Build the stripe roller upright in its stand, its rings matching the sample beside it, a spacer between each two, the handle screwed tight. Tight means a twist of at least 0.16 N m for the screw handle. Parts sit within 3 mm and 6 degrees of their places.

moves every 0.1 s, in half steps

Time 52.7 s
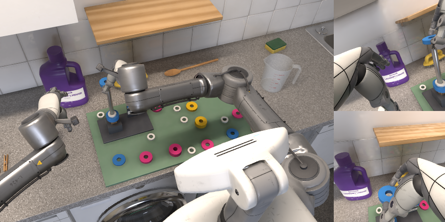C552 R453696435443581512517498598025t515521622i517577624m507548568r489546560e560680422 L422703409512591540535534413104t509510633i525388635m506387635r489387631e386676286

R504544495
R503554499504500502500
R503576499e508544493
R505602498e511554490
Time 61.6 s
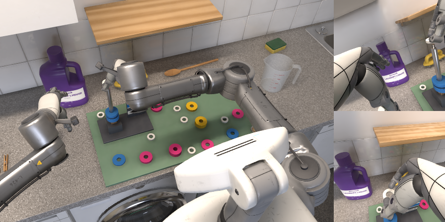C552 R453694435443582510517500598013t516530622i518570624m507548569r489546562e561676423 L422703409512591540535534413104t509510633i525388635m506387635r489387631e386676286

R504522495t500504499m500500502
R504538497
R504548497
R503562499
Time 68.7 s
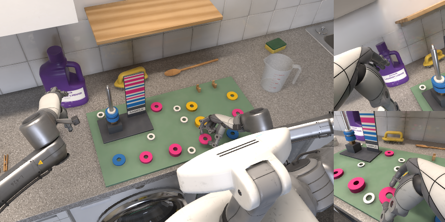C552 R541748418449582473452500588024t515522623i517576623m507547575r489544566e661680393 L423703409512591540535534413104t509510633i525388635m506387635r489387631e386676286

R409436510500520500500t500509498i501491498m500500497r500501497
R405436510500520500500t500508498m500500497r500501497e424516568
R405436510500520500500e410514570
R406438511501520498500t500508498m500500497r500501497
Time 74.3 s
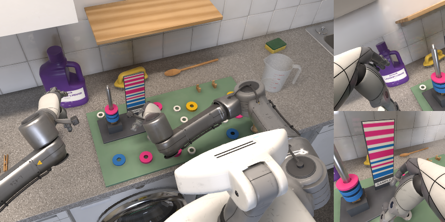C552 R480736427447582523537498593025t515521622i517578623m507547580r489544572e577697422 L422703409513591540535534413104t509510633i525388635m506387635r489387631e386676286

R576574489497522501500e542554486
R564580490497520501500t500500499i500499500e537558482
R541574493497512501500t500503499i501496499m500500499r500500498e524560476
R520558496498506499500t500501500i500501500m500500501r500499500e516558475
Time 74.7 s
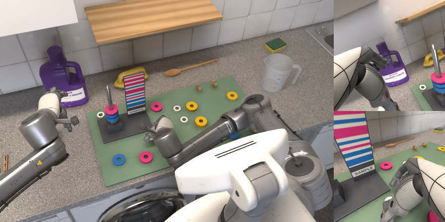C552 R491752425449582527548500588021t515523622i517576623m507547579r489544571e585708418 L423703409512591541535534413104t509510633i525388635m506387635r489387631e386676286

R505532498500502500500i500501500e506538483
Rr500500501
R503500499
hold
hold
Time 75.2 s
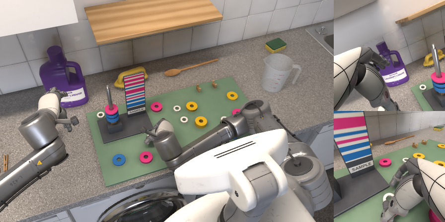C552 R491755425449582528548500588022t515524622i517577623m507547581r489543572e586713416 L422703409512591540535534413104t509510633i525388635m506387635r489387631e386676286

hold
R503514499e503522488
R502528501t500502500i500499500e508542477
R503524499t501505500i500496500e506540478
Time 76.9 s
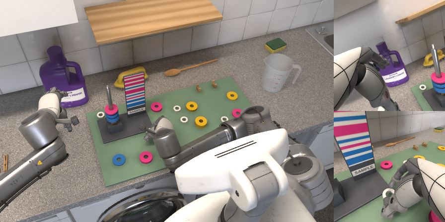C552 R489749426449582527547500588011t516531623i518571624m507547574r489544566e586718413 L422703409512591540535534413104t509510633i525388635m506387635r489387631e386676286

R467402504500490500500e468448527
R461398504500488500500t501509497m500500497r500501497e464444525
R458396505500486500500e461440522
R458396505500486500500t501509497m500500497r500501497e462440520
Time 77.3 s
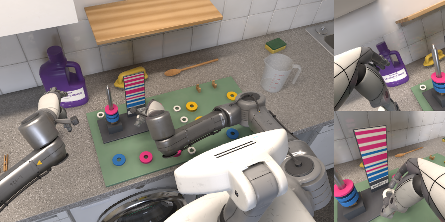C552 R480728427447582522539500592011t516531622i518571624m507547570r489545562e579707419 L422703409512591540535534413104t509510633i525388635m506387635r489387631e386676286

R458394505500486500500e461438517
R458394505500486500500e462436515
R456396504500486500500t501509497m500502499r500502499e461434513
R456396504500486500500t501509497e463436509
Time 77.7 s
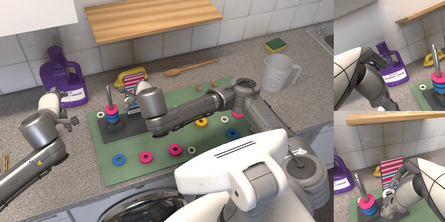C552 R470706428446582517529500596012t517531622i518571624m507548568r489546560e570693422 L422703409512591540535534413104t509510633i525388635m506387635r489387631e386676286

R450406512501486503500t501509498e463440505
R438426524501484503500e460444501
R435454531500486500500t501509498
R443484533499490502500t501509497i502491496
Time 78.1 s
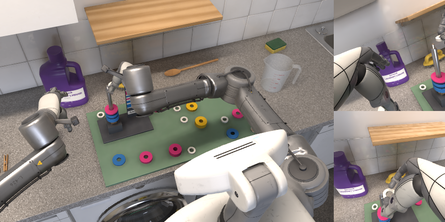C552 R458693432445582511520500598012t516532623i518571624m507549568r489547560e562681422 L422703409512591540535534413104t509510633i525388635m506387635r489387631e386676286

R462502524501494503500t500509497
R486504511t500509497
Rt500509497
Rt500509497
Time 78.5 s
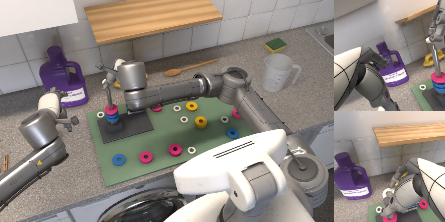C552 R453694435444582510518500598012t517532623i518571624m507549568r489547560e560681422 L422703409512591540535534413104t509510633i525388635m506387635r489387631e386676286

Rt500509497
Rt500509497
Rt500509497
R503502499t500509497
R503502499t500509497
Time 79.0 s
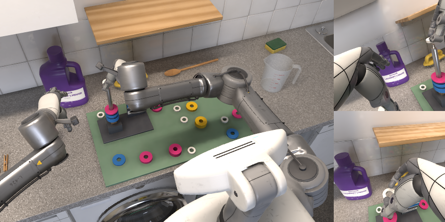C552 R453694435443582510518500598012t517532623i518571624m507549568r489547560e560681422 L422703409512591540535534413104t509510633i525388635m506387635r489387631e386676286

Rt500509497
Rt500509497
Rt500509497
R504500497t500509497
R503512495t500509497
R503526493t500509497
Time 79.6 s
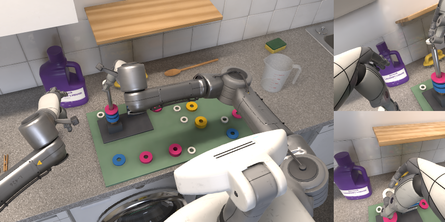C552 R453695435443582510518500598012t517532623i518571624m507549568r489547560e560682422 L422703409512591540535534413104t509510633i525388635m506387635r489387631e386676286

R504536495499500502500t500509497
R504546497t500509497e508526497
R503564499t500509497e509534495
R503580499t500509497e511548492
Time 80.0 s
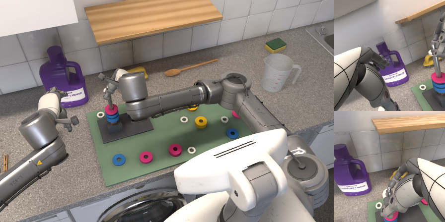C552 R453706435443582510518500598012t517532623i518571624m507549568r489547560e561688421 L422703409512591541535534413104t509510633i525388635m506387635r489387631e386676286

R504588497t500509497e510554489
R503584499t500506498i500493497e510548489
R503568499t500502499i500498499e507538490
R504548497t500499500i500501500
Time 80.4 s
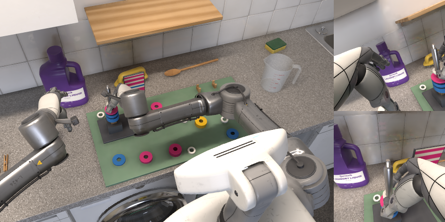C552 R453722435443582510518501598012t516531623i518571624m507549568r489547560e563698419 L422703409512591540535534413104t509510633i525388635m506387635r489387631e386676286

R504526497
R504510500t500499500i500501500
Rt500497500i500502500m500499502r500499502
Rt499494500i499505500m500499506r500498506
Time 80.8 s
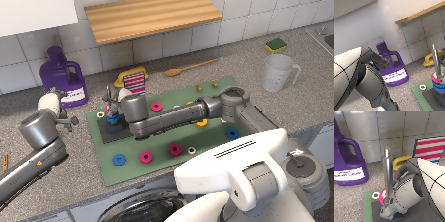C552 R453727434443582510518500598014t516530622i518573624m507548569r489547560e564700418 L422703409512591540535534413104t509510633i525388635m506387635r489387631e386676286

Rt499493500i499505500m500500506r500497507
Rm500500507r500498507
Rt500498500m500500506r500499505
Rm500499505
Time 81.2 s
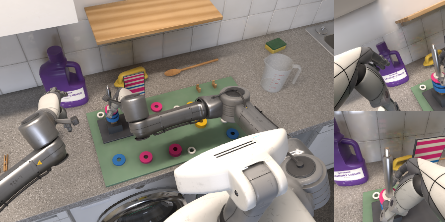C552 R453727435443582510518501598022t515524622i517578624m507548576r489543568e564700418 L422703409512591540535534413104t509510633i525388635m506387635r489387631e386676286

Rr500500502
R504496497
hold
hold
hold
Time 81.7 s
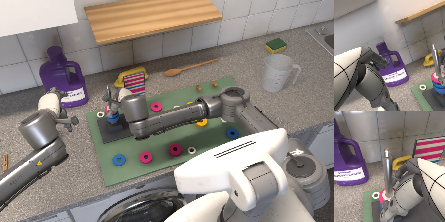C552 R453727434443582510518501598022t515524622i517578624m507547580r489543571e564700418 L422703409512591540535534413104t509510633i525388635m506387635r489387631e386676286

R524482491
R541468477t500499500i500501500
R547482451500498500500t499495500i499505500e526504506
R543508427t498493502i499507502e514518498
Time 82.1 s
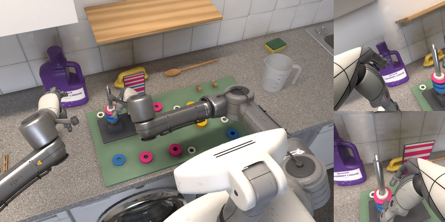C552 R459723429443581510517500598024t515522622i517579624m507547580r489543571e568700419 L422703409513591540534534413104t509510633i525388635m506387635r489387631e386676286

R527538415e498536486
R509560411501498498500e482548476
R500570411e476552471
R501572414e477552469
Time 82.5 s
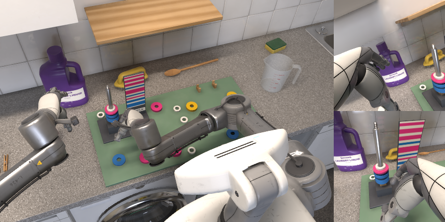C552 R462734412443582510516499599033t514517624i516585626m507547580r489543571e566709415 L422703409513591540535534413104t509510633i525388635m506387635r489387631e386676286

R503574424498498499500e482552467
R502578435e487550467
R503572460e497542474
R502558481e503528484
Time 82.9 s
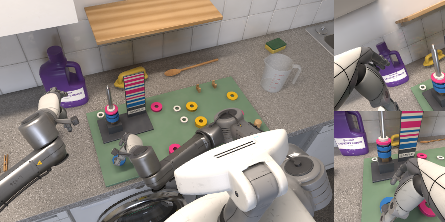C552 R462750398443582509516500599033t514517624i516585626m507547580r489543571e563719409 L422703409512591540535534413104t509510633i525388635m506387635r489387631e386676287

R503532495
R504510497
hold
hold
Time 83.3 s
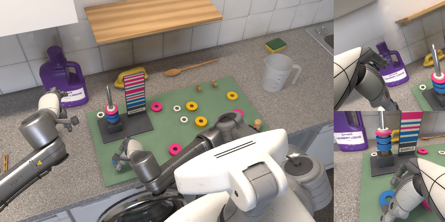C552 R462755398443582509516500599033t514517624i516585626m507547580r489543571e563721408 L422703409512591540535534413104t509510633i525388635m506387635r489387631e386676287

R503514499
R502528501t500502498i500499498
R501522498t501505498i501495498
R503510499
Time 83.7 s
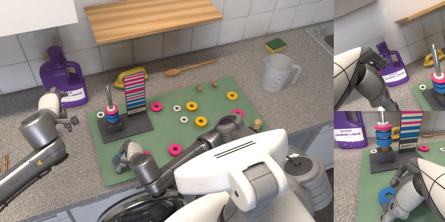C552 R461759398443582509516500599029t514519623i516583624m507547580r489543571e564723406 L422703409512591540535534413104t509510633i525388635m506387635r489387631e386676286

Ri501496499
Ri500496500
Rt500501500i500495500
Rt500502500i500495500
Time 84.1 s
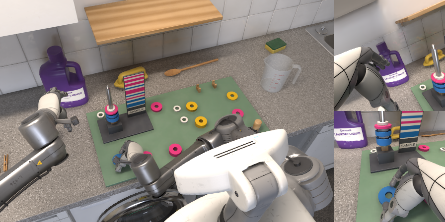C552 R462759398443582509516500599025t515521623i517577624m507547580r489543571e564724406 L422703409512591540535534413104t509510633i525388635m506387635r489387631e386676286

Rt499499500i500499499
Rt500502499i501496498m500500499r500500499
R503494499t500506499i501494498m500500496r500500497
R503470499t500507499i501493498e494484508
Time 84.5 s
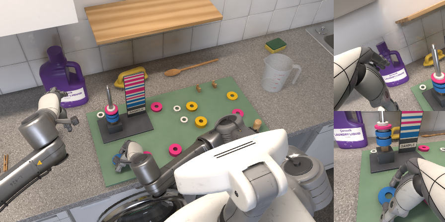C552 R462758398443582509516500599024t515521622i517576623m507547577r489543569e564723406 L422703409512591540535534413104t509510633i525388635m506387635r489387631e386676286

R501444503t501509498i501492498m500500497r500500497e491472515
R499420515t501509498m500500497r500500497e490462522
R496406527t501509498i501492498m500500497r500500497e488454525
R495400535t500508499m500500497r500501497e489446528
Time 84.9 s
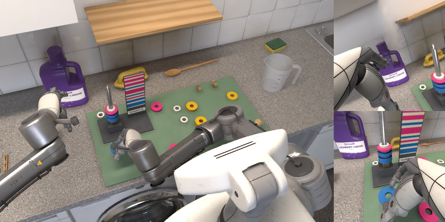C552 R461744401443582509515500599023t515522622i517575623m507547574r489544566e562716411 L422703409512591540535534413104t509510633i525388635m506387635r489387631e386676286

R494396541t500508499m500500497r500501497e490442526
R494394541e489442524
R494396541t500508498m500500497r500501497e489438524
R494396541502502501500e488436521
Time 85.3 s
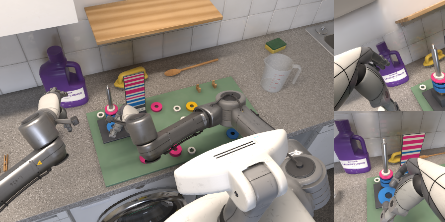C552 R459722410443582509516500599022t515522622i517575624m507547571r489545562e561704416 L422703409512591540535534413104t509510633i525388635m506387635r489387631e386676286

R492396540t500509498i501491498m500501498r500501498e487436518
R494396541e488434516
R494400546e491438514
R490416559500502500500e495444511
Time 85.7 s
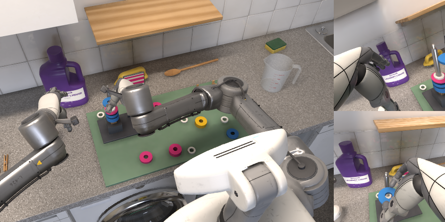C552 R456698421443582509516500599022t515522622i517574624m507548569r489546561e559690420 L422703409512591541535534413104t509510633i525388635m506387635r489387631e386676286

R484440572e500456509
R484472572e504476506
R488496558e501490503
R494504532
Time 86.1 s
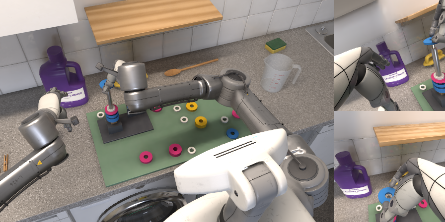C552 R453693434444582509517501599022t515523622i517574624m507548569r489546561e559683421 L422703409512591540535534413104t509510633i525388635m506387635r489387631e386676286

hold
hold
hold
hold
hold
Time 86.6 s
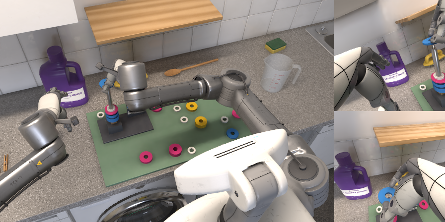C552 R453694435444582510517500599022t515523622i517574624m507548569r489546561e559683421 L422703409512591541535534413104t509510633i525388635m506387635r489387631e386676286

R503500499
R503500499
hold
hold
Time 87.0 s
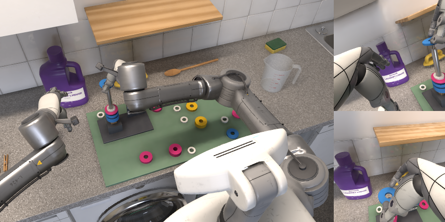C552 R453694435444582510517500599022t515523622i517574624m507548569r489546561e559684421 L422703409512591540535534413104t509510633i525388635m506387635r489387631e386676286

R505506498505500503500
R505512498508500506500
R505516498
R505520498
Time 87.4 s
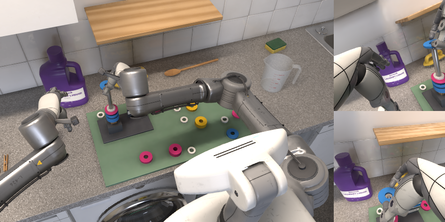C552 R453697435442580513517497598022t515523622i517574624m507548569r489546561e560686421 L422703409512591540535534413104t509510633i525388635m506387635r489387631e386676286

R503522499
R503528499
R503546499e506526496
R504570497e510536493
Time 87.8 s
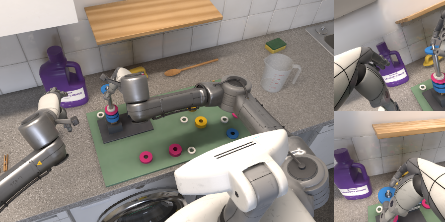C552 R453702435441580513517496598022t515522622i517574624m507548569r489546560e561690421 L422703409512591541535534413104t509510633i525388635m506387635r489387631e386676286

R502598501t500508499i501491497m500501499r500501500e510552489
R502590501t500505499i501494498e510552487
R504574497t500502499i500498499m500499500e508544488
R504550497t500500499i500501500m500499501r500499500e506530492
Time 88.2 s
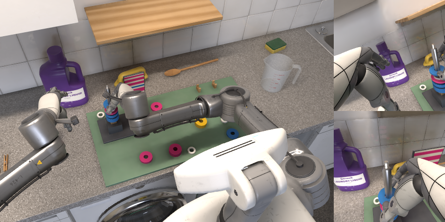C552 R453723435442580513517497598023t515522622i517575624m507548568r489547560e563700418 L422703409512591540535534413104t509510633i525388635m506387635r489387631e386676286

R505528498t500499500e503516495
Ri500501500
R503500499t500498500i500502500
R503500499t499496501i499504500r500500501
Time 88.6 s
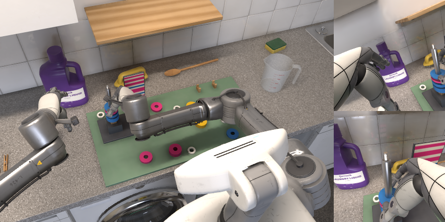C552 R453725435442580513517497598025t515521622i517576624m507548569r489546560e564702418 L422703409512591540535534413104t509510633i525388635m506387635r489387631e386676286

Rt499493504i499510501m500499504r500499504
Rt499494505i499512502m500500506r500499506
Rt499497503i499507502m500500507r500498507
Rt500501500i500501501m500500506r500499506
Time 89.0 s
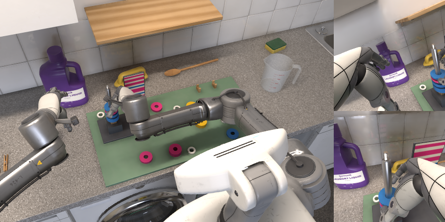C552 R453725435442580513517497598036t513515627i516588626m507547576r489544568e564702418 L422703409512591540535534413104t509510633i525388635m506387635r489387631e386676286

Rt500502498i500498500m500500505
R504496500r500500502
Ri500499500r500500501
Rm500500501r500500501
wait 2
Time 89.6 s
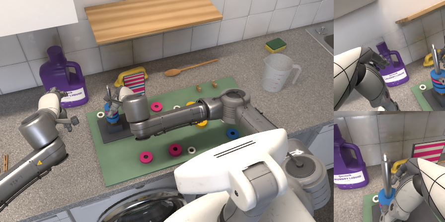C552 R453725435442580513517497598034t514516625i516585626m507547580r489543571e564702418 L422703409512591540535534413104t509510633i525388635m506387635r489387631e386676286

R519480487
R540466477t500501499i500498498
R565472480500492500500t501504497i501495497
R583490493500484500500t501504498i501495498e591496518
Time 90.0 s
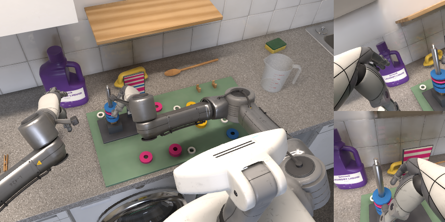C552 R458721432441580512517497599032t514517624i516584625m507547580r489543571e570702419 L422703409513591540535534413104t509510633i525388635m506387635r489387631e386676286

R592516512498476499500i501496499e617500515
R591540527499470497500t500502500i500497500e632504507
R589552537499468497500e634504497
R590552540498468499500t501503500e632500487
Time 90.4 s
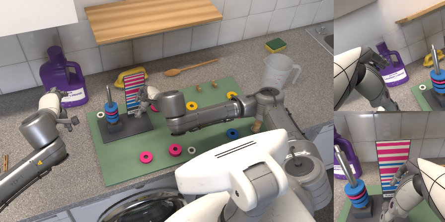C552 R478727436441581500496497600025t515521622i517578623m507547580r489543571e597702421 L423703409513591541534534413104t509510633i525388635m506387635r489387631e386676286

R590550540498470499500e626490482
R591546542498470499500t500499500i500499500e613478480
R587544550498468499500t500502499i501496499m500500499r500500499e600468481
R586540558498468499500t500501500i500499500m499500500r500500501
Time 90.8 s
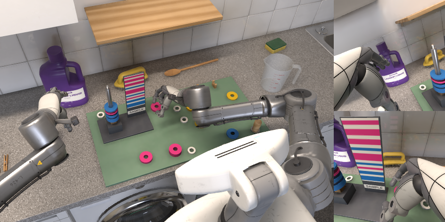C552 R497738445444582486474498597023t515522622i517577623m507547580r489544571e621698417 L423703409513591541534534413104t509510633i525388635m506387635r489387631e386676286

R582532565498468499500i500501500
R579530568498470499500m500500501r500500501
R568534567498472499500
R557540558498478499500
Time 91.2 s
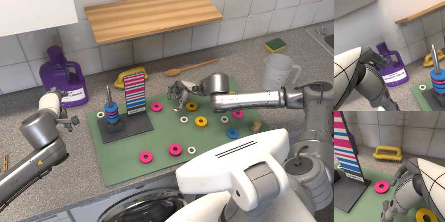C552 R511744456448582475455500589022t515524622i517578623m506547580r489543572e631686415 L423703409512591540535534413104t509510633i525388635m506387635r489387631e386676286

R536544537500488500500e489468510
R516544514
R504530500
hold
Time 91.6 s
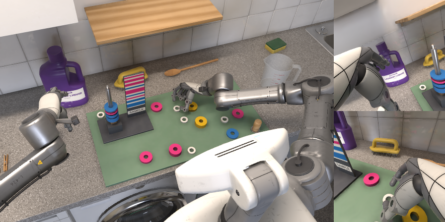C552 R517754463451582470448500586022t515524622i517578623m507547581r489543572e629684416 L423703409512591540534534413104t509510633i525388635m506387635r489387631e386676286

hold
hold
hold
hold
R499498497
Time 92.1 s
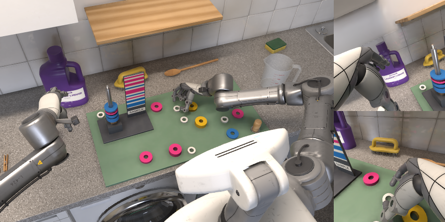C552 R517755463451582470448500586022t515524622i517578623m507547581r489543572e629684416 L423703409512591540535534413104t509510633i525388635m506387635r489387631e386676286

R497498496
hold
hold
hold
R502516496
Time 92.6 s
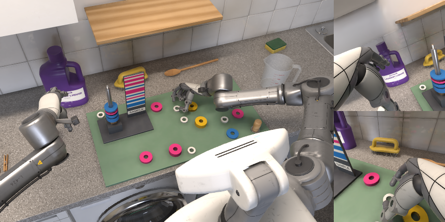C552 R517755463451582470448500586022t515524622i517578623m507547581r489543572e629684416 L423703409512591540534534413104t509510633i525388635m506387635r489387631e386676286

R502530496t500502500i500499500
R502524496t501505500i501495500
R503510499t501505500
Rt501505500i500495500
